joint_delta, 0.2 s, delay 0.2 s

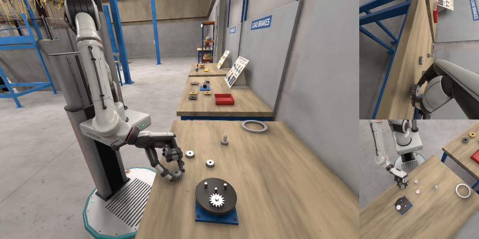R joints 34 18 133 -74 -58 -10, 569 -124 29, 71 -17 -68, 21 98 -2, 18, tips 21 38 176, 21 93 178, 9 62 93, -14 58 83, -30 58 75. Torso joints 512. Base. Camera 832 -486 470, -49 75 -45, 85 52 -5

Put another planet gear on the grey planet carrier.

R499519369360399655486t501519495i504479494m500502495r500502497l500501498 B500500500
